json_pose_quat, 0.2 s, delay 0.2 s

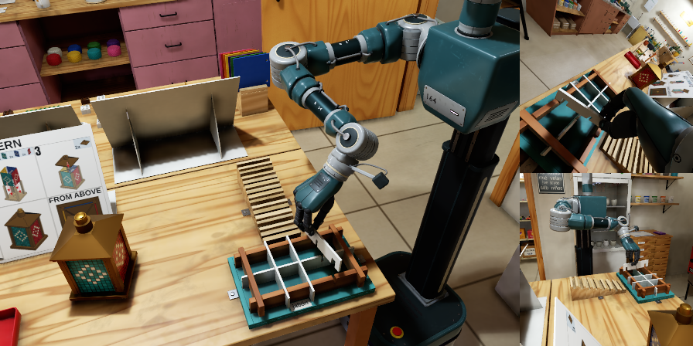R 514 82 117, 5 -1 -100, 100 8 5, 0, tips 15 41 124, 23 56 125, 6 55 126, -10 42 56, -22 42 51. Base. Camera 905 638 849, -33 -69 -64, -89 45 -3
{"arm": {"position": [0.514, 0.082, 0.117], "rotation": [0.022, 0.680, 0.733, 0.012], "gripper": 0.000, "thumb": [0.015, 0.041, 0.124], "index": [0.023, 0.056, 0.125], "middle": [0.006, 0.055, 0.126], "ring": [-0.010, 0.042, 0.056], "little": [-0.022, 0.042, 0.051]}, "base": [0.000, 0.000, 0.000]}

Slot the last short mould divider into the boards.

{"arm": {"position": [0.504, 0.099, 0.109], "rotation": [0.027, 0.761, 0.648, 0.008], "thumb": [0.017, 0.057, 0.118], "index": [0.022, 0.048, 0.123], "middle": [0.006, 0.047, 0.122], "ring": [-0.011, 0.043, 0.056]}}
